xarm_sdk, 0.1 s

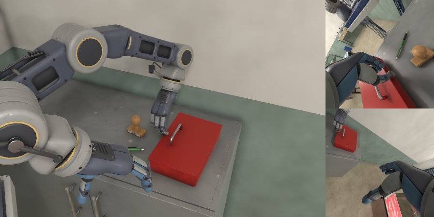R 496 -80 345, 0 0 -100, 100 0 0, 81, tips 13 -10 103, 18 89 104, 3 90 105, -11 90 102. L 739 289 98, 7 5 -100, 76 65 9, 21, tips 13 -23 105, 18 -57 106, 3 -56 105, -10 -57 102. Camera 437 -411 774, 31 71 -63, 92 -40 0
right.set_servo_cartesian([496.4, -80.2, 345.4, -179.9, 0.0, 90.0])
right.set_gripper_position(850)
right.move_thumb(12.5, -10.3, 103.3)
right.move_index(17.8, 89.0, 104.3)
right.move_middle(3.3, 89.6, 105.3)
right.move_ring(-10.6, 89.9, 102.2)
left.set_servo_cartesian([738.6, 289.3, 98.4, 175.0, 0.2, 130.5])
left.set_gripper_position(224)
left.move_thumb(12.6, -22.6, 104.5)
left.move_index(17.7, -56.5, 105.6)
left.move_middle(3.5, -56.4, 105.4)
left.move_ring(-10.5, -56.9, 102.2)

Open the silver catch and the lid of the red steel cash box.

right.set_servo_cartesian([496.6, -80.1, 345.3, -180.0, 0.0, 90.0])
left.set_servo_cartesian([740.9, 290.1, 81.3, 175.0, 0.2, 130.5])
left.set_gripper_position(223)
left.move_thumb(12.7, -22.3, 104.6)
left.move_index(17.6, -56.1, 105.7)
left.move_middle(3.5, -56.6, 105.4)
left.move_ring(-10.5, -57.5, 102.3)
